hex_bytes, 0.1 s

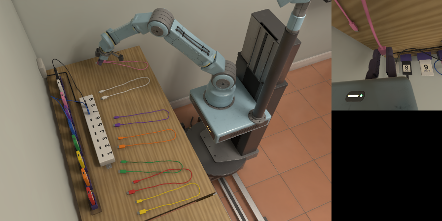R -350 1226 1232, -41 91 4, 16 11 -98, 15. Base. Camera 1303, 0 80 60, 100 0 0

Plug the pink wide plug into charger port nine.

7A384B79686579D634FFF800800800
